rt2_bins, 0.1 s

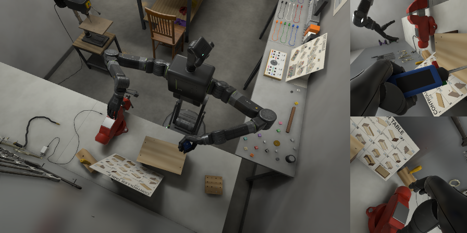R 402 -328 333, 0 -17 -98, 100 0 0, 96, tips 15 -12 123, 21 105 124, 4 106 125, -13 107 121, -28 104 102. L 475 156 361, 81 -28 -51, 31 95 -3, 10, tips 16 -32 123, 21 -64 125, 4 -48 123, -12 -56 121, -28 -56 109. Base. Camera 710 220 1380, -37 -17 -91, -41 91 -1

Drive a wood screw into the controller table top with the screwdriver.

0 128 128 128 128 128 128 1 128 128 128 128 128 128 128 128 128 128 128 128 128 128 128 128 127 125 129 128 126 255 128 128 128 128 128 128 128 128 128 127 127 129 128 128 128 128 128 128
